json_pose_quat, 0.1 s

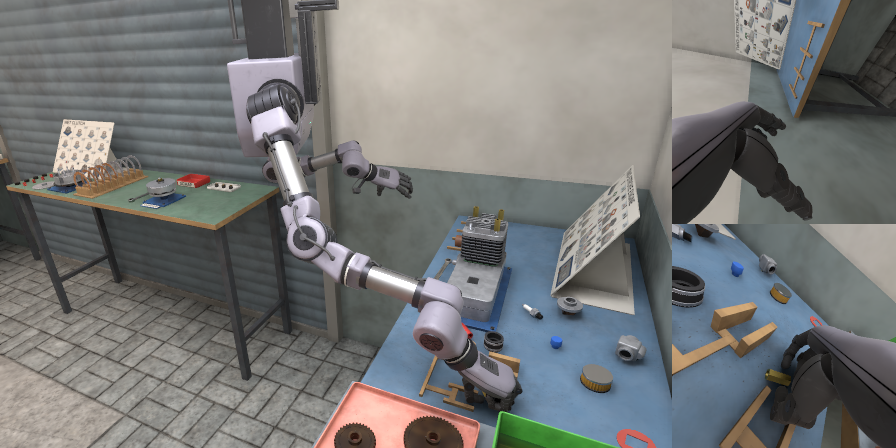R 518 -610 -2, 5 1 -100, 99 -11 5, 14, tips 15 26 108, 23 67 110, 5 43 74, -11 40 66, -27 37 59. L 344 282 110, 24 63 -74, -96 26 -8, 96, tips 15 12 123, 26 -105 124, 5 -106 125, -16 -106 122, -40 -102 103. Base. Camera 311 -1276 707, -11 90 -42, 99 10 -6
{"right": {"position": [0.518, -0.610, -0.002], "rotation": [0.015, 0.746, 0.666, 0.021], "gripper": 0.014, "thumb": [0.015, 0.026, 0.108], "index": [0.023, 0.067, 0.110], "middle": [0.005, 0.043, 0.074], "ring": [-0.011, 0.040, 0.066], "little": [-0.027, 0.037, 0.059]}, "left": {"position": [0.344, 0.282, 0.110], "rotation": [0.310, -0.578, 0.731, 0.187], "gripper": 0.096, "thumb": [0.015, 0.012, 0.123], "index": [0.026, -0.105, 0.124], "middle": [0.005, -0.106, 0.125], "ring": [-0.016, -0.106, 0.122], "little": [-0.040, -0.102, 0.103]}, "base": [0.000, 0.000, 0.000]}

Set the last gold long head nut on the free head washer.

{"right": {"position": [0.518, -0.610, -0.003], "gripper": 0.009, "thumb": [0.015, 0.030, 0.109], "index": [0.023, 0.062, 0.110], "middle": [0.005, 0.044, 0.074], "ring": [-0.012, 0.040, 0.065]}}
